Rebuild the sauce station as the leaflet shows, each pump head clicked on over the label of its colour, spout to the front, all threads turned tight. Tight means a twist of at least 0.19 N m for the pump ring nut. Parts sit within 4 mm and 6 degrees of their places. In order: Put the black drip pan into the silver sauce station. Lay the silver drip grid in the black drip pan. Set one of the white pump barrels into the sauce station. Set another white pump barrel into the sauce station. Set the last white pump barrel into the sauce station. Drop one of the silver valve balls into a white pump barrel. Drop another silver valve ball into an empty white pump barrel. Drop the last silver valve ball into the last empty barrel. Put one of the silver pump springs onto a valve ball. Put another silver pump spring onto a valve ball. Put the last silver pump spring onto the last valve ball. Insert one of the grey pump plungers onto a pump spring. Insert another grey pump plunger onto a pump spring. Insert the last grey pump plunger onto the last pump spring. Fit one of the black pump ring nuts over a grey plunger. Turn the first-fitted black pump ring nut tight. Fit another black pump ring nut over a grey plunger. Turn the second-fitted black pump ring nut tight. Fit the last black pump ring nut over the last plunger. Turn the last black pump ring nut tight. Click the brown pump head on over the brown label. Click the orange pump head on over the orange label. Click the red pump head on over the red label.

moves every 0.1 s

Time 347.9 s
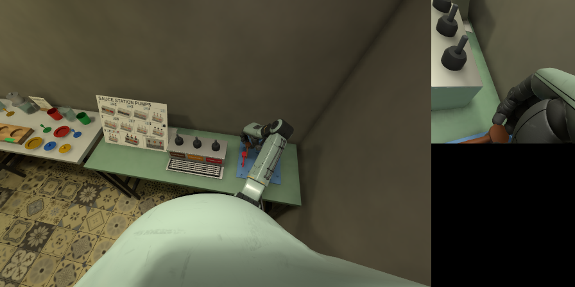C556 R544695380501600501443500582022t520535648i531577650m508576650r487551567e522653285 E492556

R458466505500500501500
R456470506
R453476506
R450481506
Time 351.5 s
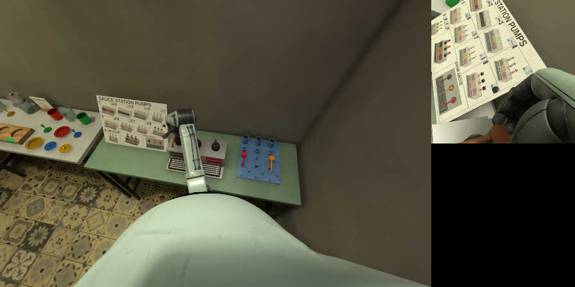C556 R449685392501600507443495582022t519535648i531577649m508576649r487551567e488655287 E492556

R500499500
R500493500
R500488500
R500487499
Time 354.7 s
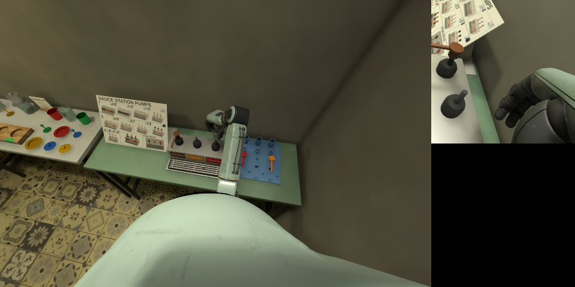C556 R503677385501600504442497582045t520524649i531588650m508589650r487548580e507656284 E492556

R552509495
R551513494499501500500
R551516494
R550520494
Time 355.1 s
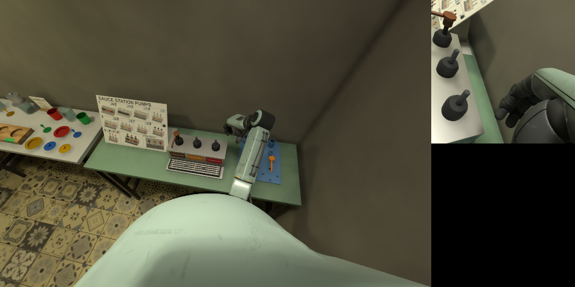C556 R526683382500600503443498582045t520524649i531588650m508589650r487548580e516655284 E492556

R548522495499500499500
R547524495
R547525495
R547525494499500500500
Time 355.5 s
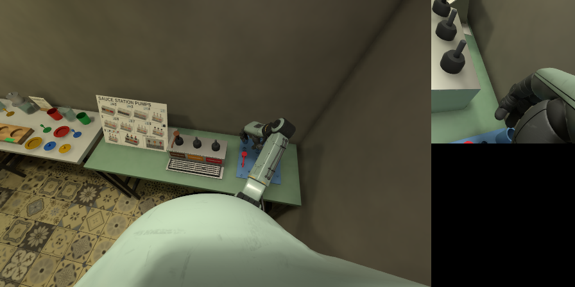C556 R547693380500600502443499582045t520524649i531588650m508589650r487548580e524653285 E492556

R547524495
R547525495
R546525494
R544523495
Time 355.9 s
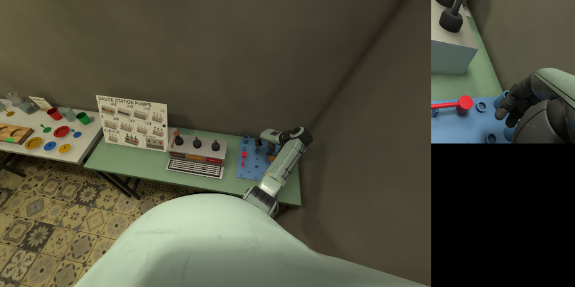C556 R568705377499600501443499582045t520524649i531588650m508589650r487548580e536647288 E492556

R540521495499500499500
R531516496
R522511498
R511505499
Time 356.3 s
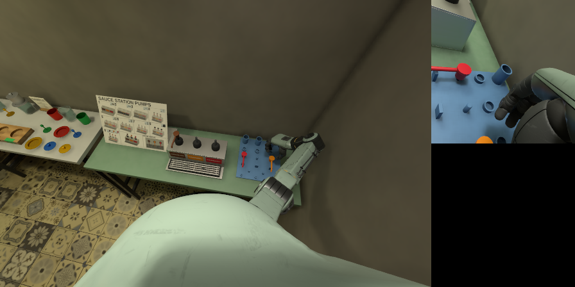C556 R581712376499600500443500582045t520524649i531588650m508589650r487548580e546639293 E492556

hold
hold
hold
R498506499
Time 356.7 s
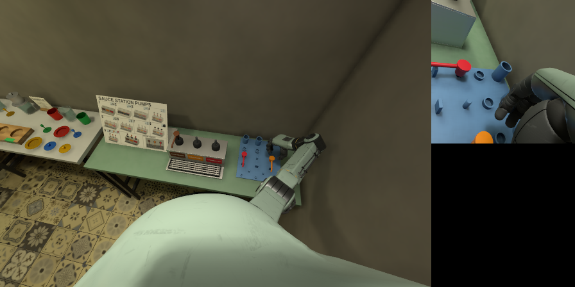C556 R583713375500600500443500582045t520524649i531588650m508589650r487548580e546638293 E492556

R497513498
R497516497
R498516498
R499514499
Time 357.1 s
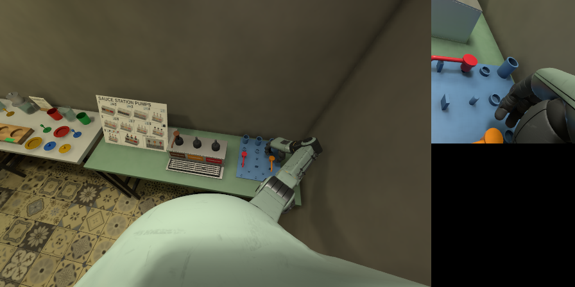C556 R582719374500600500443500582045t520524649i531588650m508589650r487548580e546638293 E492556

R500511500
R500506500
hold
hold
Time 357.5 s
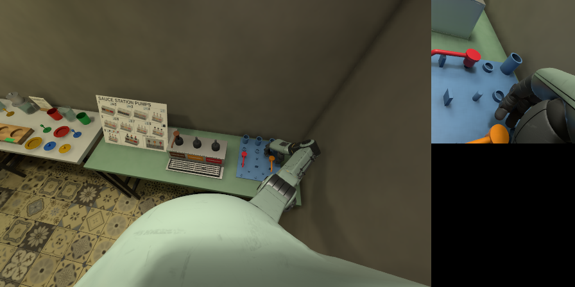C556 R582722374500600500443500582045t520524649i531588650m508589650r487548580e547637294 E492556

R499500500500501500500t500503500i500498500m500497500
Rt500507500i500494500m500493500
R500500500t500510500i500491500m500490500
Rt500511500i500489500m500489500
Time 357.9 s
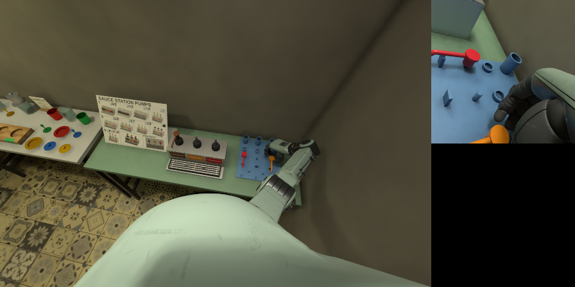C556 R582722374500600500443500582033t520530649i531583650m508582650r487548580e547638294 E492556

Rt500510500i500489500m500490500
Rt500505499i499499500m500498499r500500499
Rt501517494i498496498m499494496r500500496
Rt503527490i498491496m499489494
